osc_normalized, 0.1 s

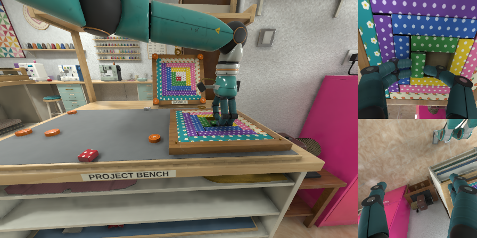R 294 -419 334, 0 0 -100, 0 100 0, 126, tips 0 -75 146, 12 74 147, -12 74 147. L 571 10 38, 0 0 -100, 93 36 0, 21, tips 0 20 129, 12 -18 131, -12 -18 131. Base. Head 18 22. Camera 188 28 196, 88 28 -37, 30 -95 0

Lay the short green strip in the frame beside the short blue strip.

[0.000, 0.000, 0.000, 0.000, 0.000, 0.000, -1.00, 0.000, 0.000, 0.000, 0.000, 0.000, 0.000, 0.000, 0.000, 0.000, -0.008, -0.002, -0.004, 0.000, 0.000, 0.000, 0.90, 0.000, 0.000, 0.000, 0.000, 0.000, 0.000, 0.000, 0.000, 0.000, 0.000, 0.000, 0.000, 0.000, 0.000]
